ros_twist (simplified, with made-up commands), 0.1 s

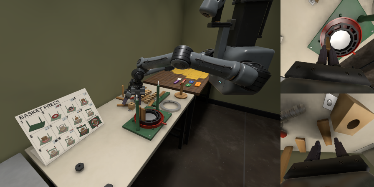R 755 -199 43, 50 1 -87, -2 100 0, 46. L 603 25 163, -1 1 -100, -100 0 1, 11. Base. Camera 516 904 664, 7 -90 -44, -100 -7 -2

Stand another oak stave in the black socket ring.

right_twist: {linear: {x: 0.000, y: -0.004, z: -0.080}, angular: {x: 0.00, y: 0.00, z: 0.00}}
right_gripper: {position: 0.046}
left_twist: {linear: {x: 0.001, y: -0.001, z: -0.071}, angular: {x: 0.00, y: 0.00, z: 0.00}}
left_gripper: {position: 0.000}
cmd_vel: {linear: {x: 0.000, y: 0.000}, angular: {z: 0.00}}
